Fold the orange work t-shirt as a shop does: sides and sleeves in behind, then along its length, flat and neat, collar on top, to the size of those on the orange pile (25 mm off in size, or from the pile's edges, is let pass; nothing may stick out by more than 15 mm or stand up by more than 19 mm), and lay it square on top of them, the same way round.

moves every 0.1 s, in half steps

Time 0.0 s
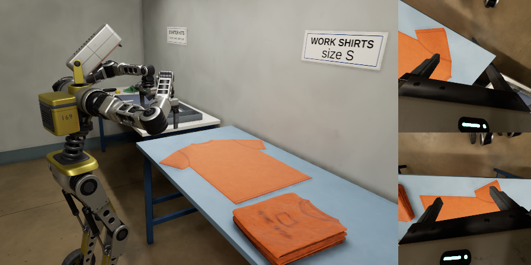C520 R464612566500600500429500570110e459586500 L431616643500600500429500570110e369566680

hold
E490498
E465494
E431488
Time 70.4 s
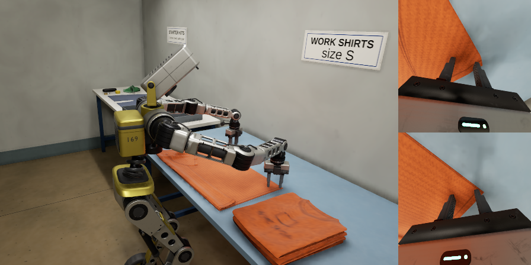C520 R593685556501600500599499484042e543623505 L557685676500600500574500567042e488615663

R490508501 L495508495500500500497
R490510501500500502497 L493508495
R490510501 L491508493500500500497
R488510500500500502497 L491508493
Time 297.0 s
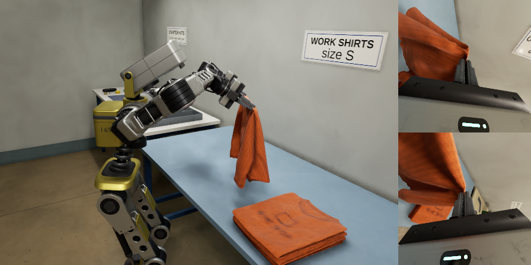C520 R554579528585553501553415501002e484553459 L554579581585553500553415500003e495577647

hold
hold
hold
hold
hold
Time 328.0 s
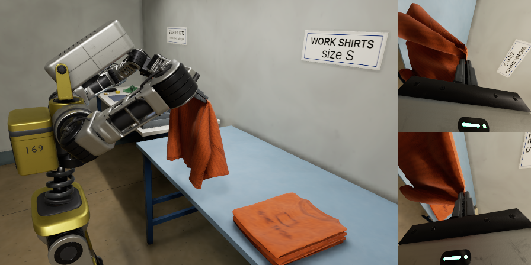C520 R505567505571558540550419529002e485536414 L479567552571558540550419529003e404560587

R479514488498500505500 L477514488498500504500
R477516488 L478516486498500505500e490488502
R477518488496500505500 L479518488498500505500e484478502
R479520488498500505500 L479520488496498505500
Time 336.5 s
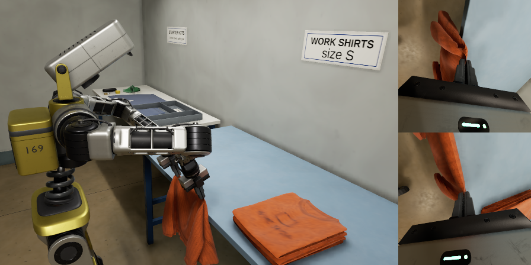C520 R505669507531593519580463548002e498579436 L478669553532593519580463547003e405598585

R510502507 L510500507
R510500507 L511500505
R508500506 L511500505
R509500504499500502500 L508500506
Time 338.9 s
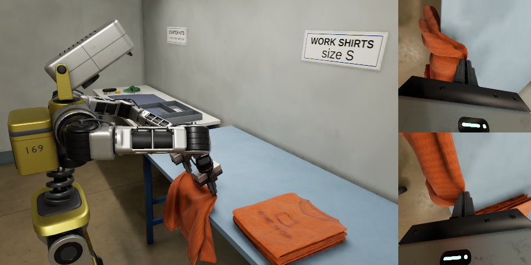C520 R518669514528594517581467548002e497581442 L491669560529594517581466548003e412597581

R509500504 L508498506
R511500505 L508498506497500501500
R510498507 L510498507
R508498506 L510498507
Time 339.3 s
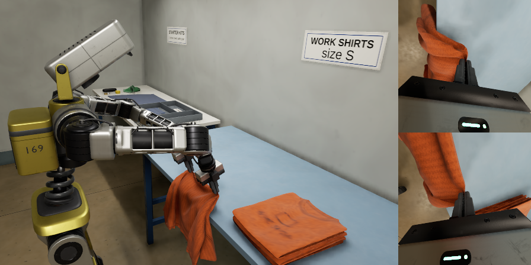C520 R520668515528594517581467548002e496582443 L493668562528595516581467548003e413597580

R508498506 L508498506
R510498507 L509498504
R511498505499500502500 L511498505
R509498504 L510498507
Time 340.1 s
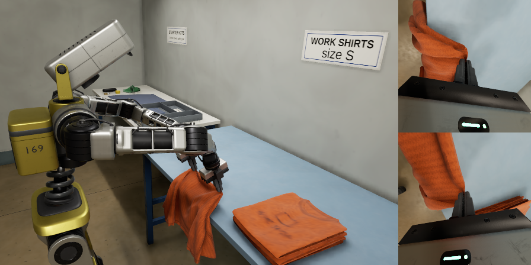C520 R524668518527595516581468549002e496583446 L497667564528595516581468548003e415597578

R510496507 L510496507
R510496507 L510496507e509492495
R508498506 L509498504e509492495
R509496504 L508496506
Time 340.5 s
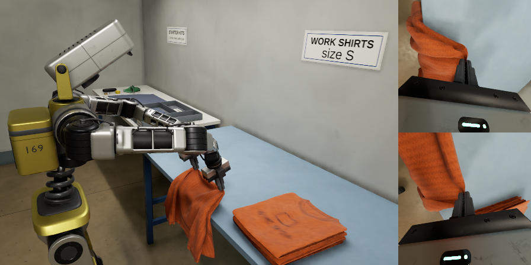C520 R526667519528595516581468549002e495583447 L499667565527595516582468548003e417596577

R509496504 L508496506
R510496507 L511496505
R510496507499500502500 L511496505
R508496506 L509496504
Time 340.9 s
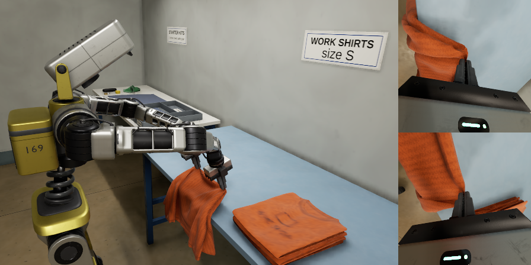C520 R528666520527595516582469549002e495584448 L501666567528595516582468548003e418596576

R509496504 L508496506
R509496504 L508496506
R508496506 L510494507
R508496506 L510496507
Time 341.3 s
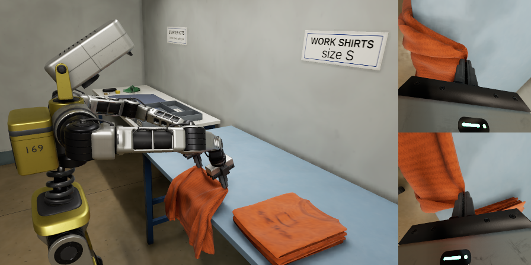C520 R530665521527595516582469549002e494584450 L503665568528595516582468548003e420595575

R510496507 L508496506499500502500
R510496507 L508496506
R509494504 L509494504
R507496503 L507496503
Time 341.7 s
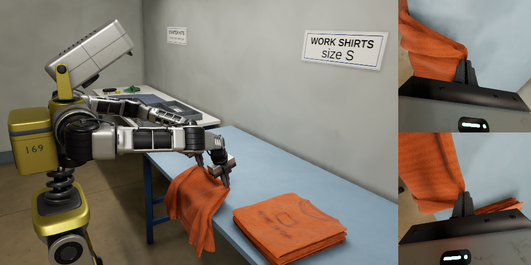C520 R532664523527595516582469549002e494584451 L505664569527595515582469548003e421595574

R504498502
hold
hold
hold
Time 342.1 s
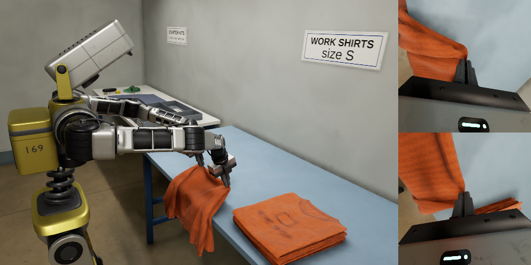C520 R532664523527595516582469549002e494584452 L505664569527595515582469548003e421595573

hold
B502500500
B509500500
B521500500
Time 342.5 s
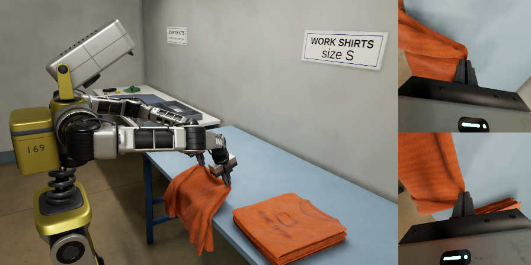C520 R534664524527595516582469549002e495584452 L507664570527595516582469548003e423595574

B535500500
B546500500
B554500499
B559500499
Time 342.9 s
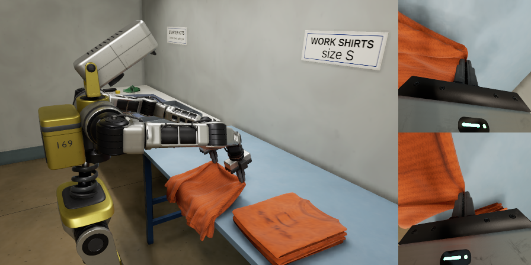C520 R553664534527595516582469548002e511584461 L526664580527595515582469548003e439595583

B562500500
B562500500
B560500500
B555500499
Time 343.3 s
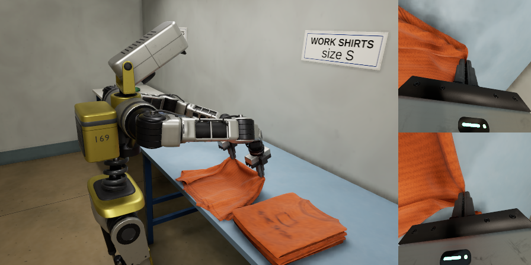C520 R577664547527595516582469548002e535584475 L549664594527595515582469548003e463595596

B547500499
B538500500
B526500500
B514500500
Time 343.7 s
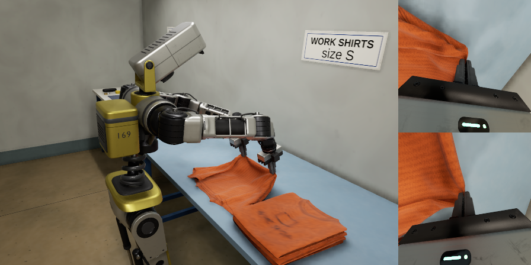C520 R590665554527595516582469548002e550584483 L563664601527595515582469548003e478595605

hold
hold
hold
hold
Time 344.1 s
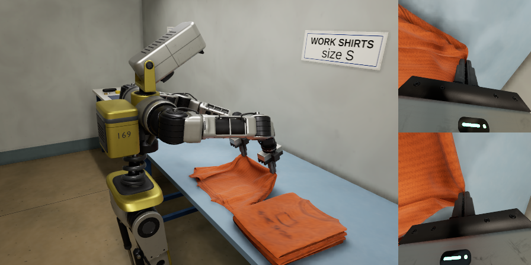C520 R590664554527595516582469548002e551584483 L562664601527595515582469548003e479595605

hold
hold
hold
R500504500 L500504500
R500518500e500518500 L500518500e500518500
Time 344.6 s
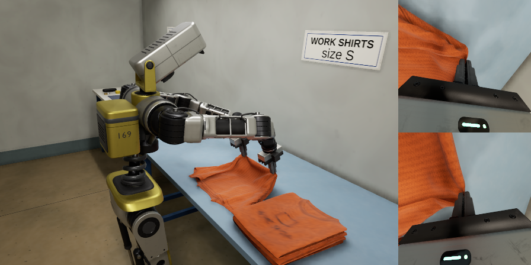C520 R590665554527595516582469548002e551585483 L563665601527595515582469548003e479595605

R500536500e500536500 L500534500e500536500
R500548500e500546500 L500548500e500544500
R500550500e499548502 L500550500e501546498
R498548499e499544502 L500546500e501546498
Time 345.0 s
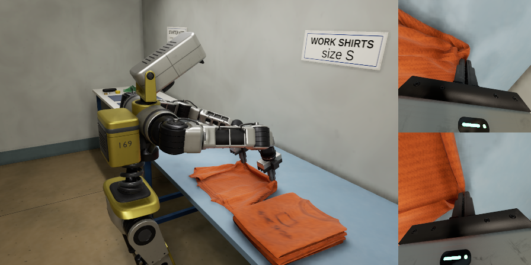C520 R590675554527595516582469548002e551594484 L563675601527595515582469548003e479604605

R500540500e500540500 L500540500e500542500
R499528502e502534496 L500528500e498534504
L500512500
hold
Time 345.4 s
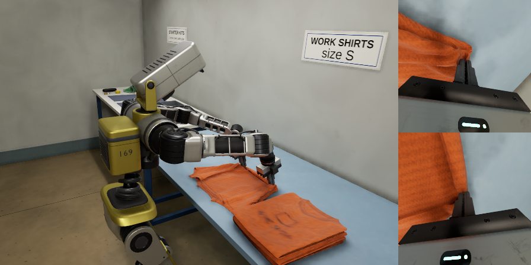C520 R590680555527595516582469548002e551601483 L563680601527595515582469548003e479611606

R501500498
hold
hold
R500502500500500500540 L500500500500500500540
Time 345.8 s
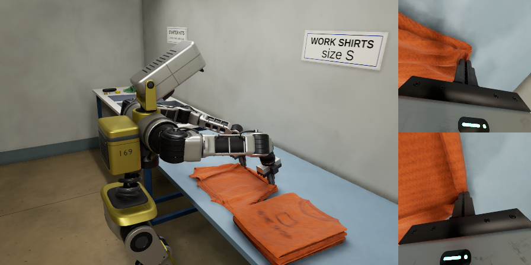C520 R590680555527595516582469548003e551600483 L563680601527595515582469548008e479611605

R500502500500500500540 L500500500500500500540
R500500500500500500540 L500500500500500500540
R500500500500500500528 L500500500500500500527
hold
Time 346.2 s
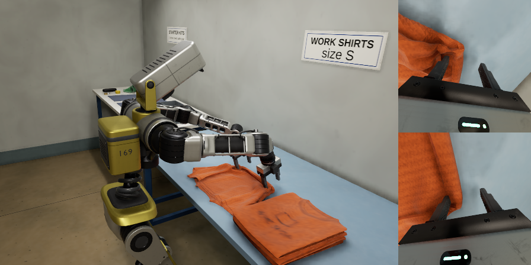C520 R590680555527595516582468548070e551600483 L563680601527595515582469548069e479611605

hold
R498502499 L500502500
R500492500499502502500 L500494500
R502482501 L502488501
R504476502500502500500 L504484502499500502500
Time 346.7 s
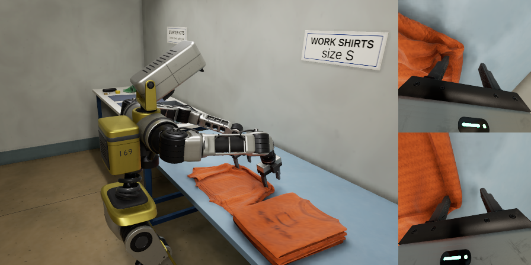C520 R590678555526595516582469548070e551599483 L563678601527595515582469548070e479610606

R502476501499502502500 L504484502
R502478501499502502500 L502484501
R501480503501504503500 L500486500
R500486500501506503500 L499486502
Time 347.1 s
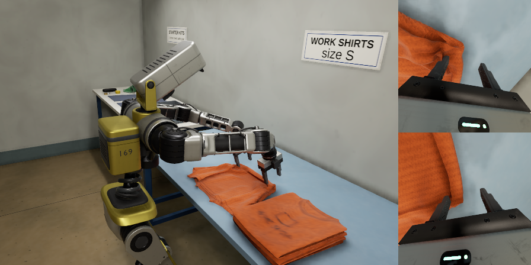C520 R590673555525596515584471546070e551597483 L563675601526595515582470548070e479609606

R498490499501510503500 L502488501499500502500
R488492497500514504500 L501492498498500504500
R481492494499516506500 L501494498498500504500
R472494490499518508500 L500494496498500504500
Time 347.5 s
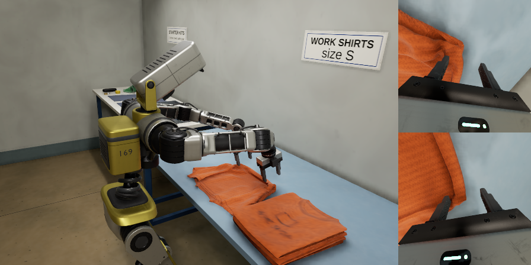C520 R588671554524596513589473538070e552595483 L563673601524596514583472548070e480608605

R461494489499518508500 L500494489498500505500
R453494488499518506500 L500496485497500507500
R450496485501518507500 L499496482496500505500
R444496482500518509500 L498496479496500505500
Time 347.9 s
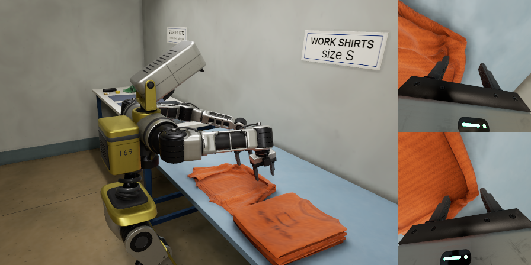C520 R578670551520598510594478525070e553592479 L563672598520597512584477549070e482607603

R440496482499518508500 L500496480498500505500
R437496483499518506500 L501496478498500505500
R437496483501518507500 L500496476498500505500
R437498483500518509500 L500496476496500505500
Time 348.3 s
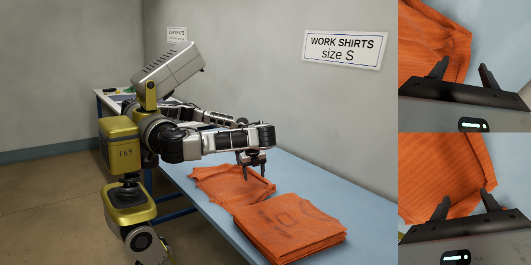C520 R565669548516598508598483511070e554590476 L563671593516598510585481549070e484607601

R439498484499518508500e501488494 L499498478495500507500
R440498487499518508500e500486496 L500500480497500507500
R444498488499518508500 L501500483498500505500
R452500490499518506500 L500502485498500504500
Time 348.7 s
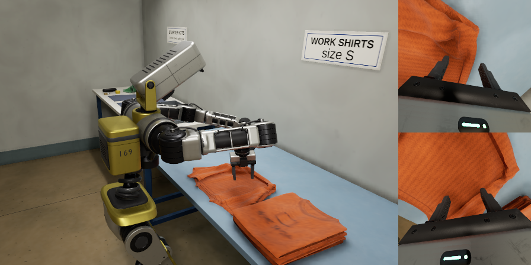C520 R552668544511599505599489497070e554588475 L563671589512599507586486550070e486607598

R458500492499518506500 L499504487498500504500
R459504493499518506500 L500506485496500505500
R461508494499518506500 L500508485496500505500
R463510495498518504500 L499510487498500505500
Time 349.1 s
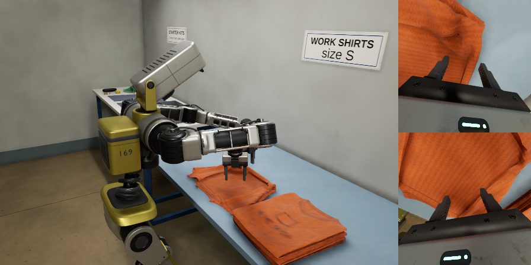C520 R543669543507600504598493484070e554588475 L563672586508600505586490550070e488608595

R463514495498518504500 L499512487498500504500
R463518495498518504500 L501514487498500504500
R467520496498518505500 L500516489498500504500
R467522496498516505500 L499516487496500505500
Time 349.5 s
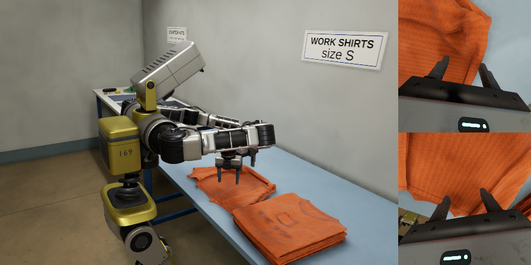C520 R535673542505600502595496470070e553590478 L563675583505600503586494550070e490609592

R467524496500518504500 L499518488496500505500
R468526499500518504500 L501518487498500504500
R470526500498518504500 L501520487498500504500
R470528500498518504500 L500522489498500505500
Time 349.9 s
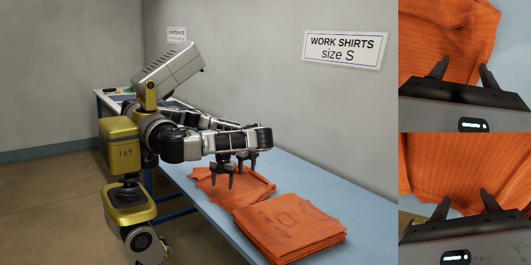C520 R528678541502600500590499457070e552594480 L563679580502600501586498550070e492611587

R474526499498516504500 L501520492
R485516500 L501512494499500502500
hold
R500500500 L500500500
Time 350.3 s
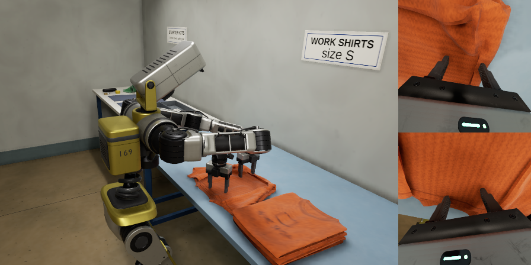C520 R524682541500600500587500451070e552597482 L563682579500600500586500551070e493612584

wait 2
R500502500 L500502500
R500504500 L500504500
R500506500
R500506500
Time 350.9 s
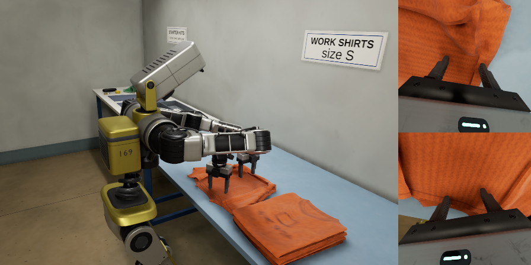C520 R524682541500600500587500451070e552597482 L563682579500600500586500551070e493613584

R500506500 L500504500
R500506500
R500506500 L500504500
R500506500 L499504502
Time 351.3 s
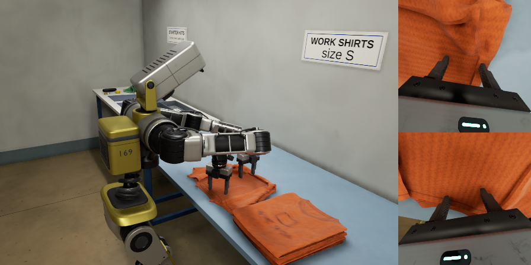C520 R524684541500600500587500451070e552598482 L563683579500600500586500550070e493613583

R500506500 L499506502
R500506500 L500506500
R500506500 L500506500
L500506500
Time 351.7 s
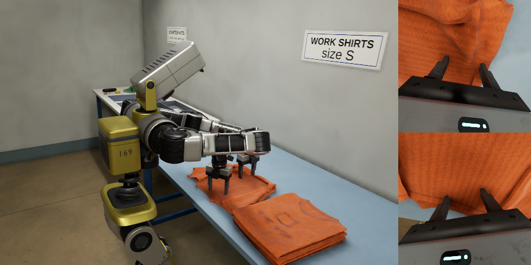C520 R524684541501600500587499451070e551598483 L563684579500600500586500551070e493613583

hold
hold
hold
R502504501501498503500 L498502505500498500500
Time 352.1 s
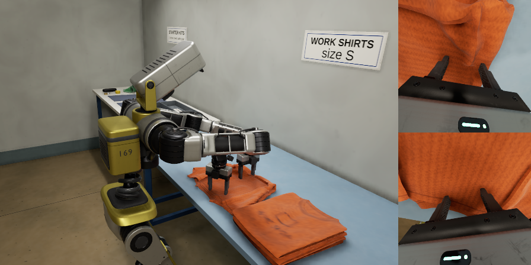C520 R524684541501600499587499451070e551598483 L563684579500600500586500551070e493613583

R503504503501494503500 L495504511500494500500
R507506505502492501500 L495504517500490500500
R508506506502490501500 L494504519500490500500
R508504506501488503500 L491504520500490500500
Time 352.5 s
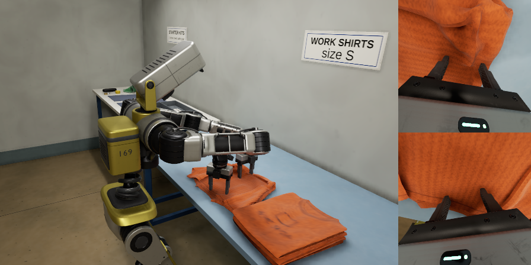C520 R525684542501600500590499457070e551598483 L562684582500600500583500556070e492614585

R510506507501488503500 L490504522499488502500
R509506508500488500500 L490506524499486502500
R509506508500486500500 L489506526500486500500
R511506509501486503500 L488506527500486500500
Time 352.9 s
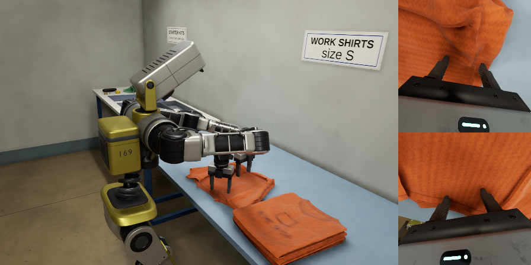C520 R527684544501600499594499466070e551598484 L560684587501600500577500564070e490614589

R511504509501486503500 L488508527499486502500
R511506509502484501500 L486508527501486503500
R513506510502484501500 L483508528502484501500
R513506510501484503500 L483508530500482500500
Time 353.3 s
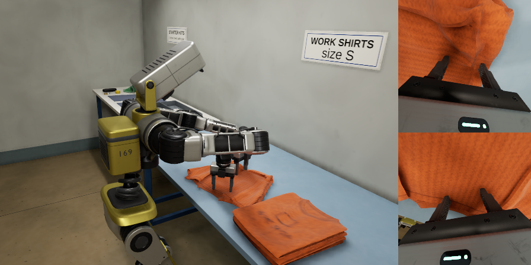C520 R530684546501600500597499476070e551598484 L557684592501600500569499572070e487614594

R513506510501482503500 L483508530499482502500
R514506513501482503500 L482508527499482502500
R514506513501482503500 L482508527501482503500
R515506511500480500500 L482508527501482503500
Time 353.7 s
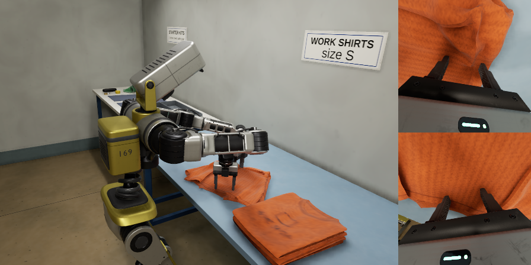C520 R533684548501600500599499489070e550599485 L554684598500600500559500581070e484615598

R516506509500480500500 L481508524500482500500
R516506509501482503500 L479508523500482500500
R515506511501482503500 L479508523499480502500
R518506510499480502500 L480508522499480502500
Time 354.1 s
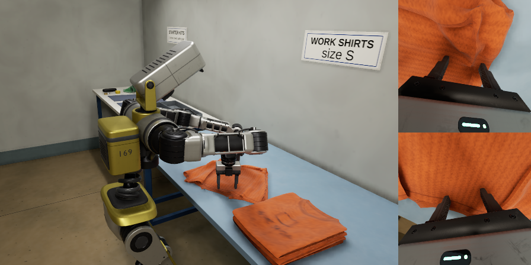C520 R536684550501600500600499503070e550599486 L550684602501600500547500588070e479615603

R518508510499480502500 L478508521501480503500
R518508510501480503500 L479508519501480503500
R518506508501480503500 L478508514499480502500
R518508508499478502500 L478508514499480502500
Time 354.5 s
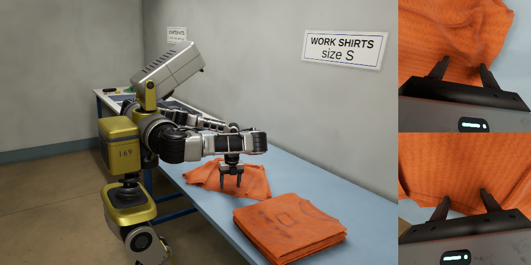C520 R540684552501600501598499518070e550600487 L546684606500600500534500594070e475616607

R518508508500478500500 L477508512499480502500
R517508505499480502500 L478508510500480500500
R519508506499480502500 L479508508499480502500
R519506506499480502500 L477508507499480502500
